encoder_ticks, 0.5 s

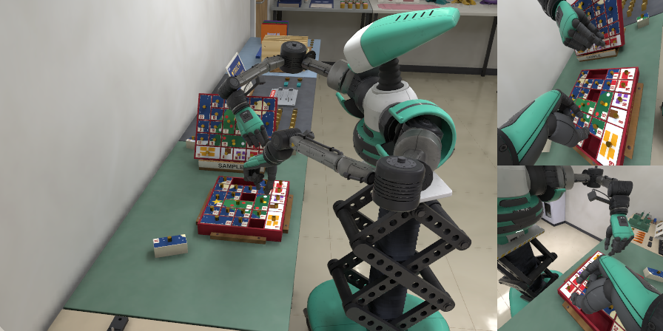R joints 117 47 -109 97 147 -79 -49, 400 -111 168, -47 -5 -88, -13 99 1, 10, tips 15 29 124, 15 64 126, 6 44 74, -9 41 66, -21 39 59. L joints 112 64 -101 126 89 -50 8, 442 99 130, 0 0 -100, -57 82 0, 10, tips 15 -29 125, 15 -65 125, 7 -44 74, -10 -40 66, -21 -39 59. Torso joints 200. Base. Camera 596 1283 826, -8 -88 -46, -100 10 0
3383,2586,807,3146,3719,1144,1492,10,15,29,124,15,64,126,6,44,74,-9,41,66,-21,39,59,3327,2773,897,3484,3059,1480,2144,10,15,-29,125,15,-65,125,7,-44,74,-10,-40,66,-21,-39,59,200,0,0,2048

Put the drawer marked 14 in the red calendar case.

3383,2589,807,3147,3719,1143,1490,10,15,29,124,15,64,126,6,44,74,-9,41,66,-21,39,59,3327,2770,897,3484,3058,1479,2147,10,15,-29,125,15,-65,125,7,-44,74,-10,-40,66,-21,-39,59,200,-4,-17,2048
